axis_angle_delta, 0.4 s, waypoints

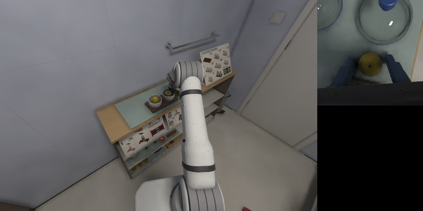R 772 -141 830, 30 -30 -90, -71 -70 0, 58. Camera 4 137 1472, 71 -11 -70, -16 -99 0

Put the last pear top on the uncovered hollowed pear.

position: 0.0 0.0 0.0; gripper: 3.9
